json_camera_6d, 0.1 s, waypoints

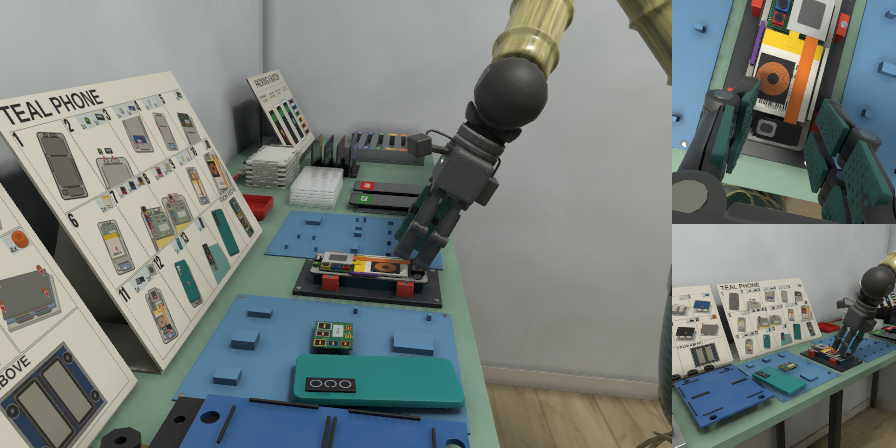R 110 27 760, -46 82 35, 12 -33 94, 48. Camera 338, 4 -94 -34
{"arm": {"position": [0.110, 0.027, 0.760], "rotation": [-0.881, -0.471, -0.053, 0.121, -0.332, 0.936], "gripper": 0.048}}

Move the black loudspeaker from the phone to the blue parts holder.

{"arm": {"position": [0.109, 0.034, 0.763], "rotation": [-0.884, -0.465, -0.056, 0.113, -0.328, 0.938], "gripper": 0.048}}
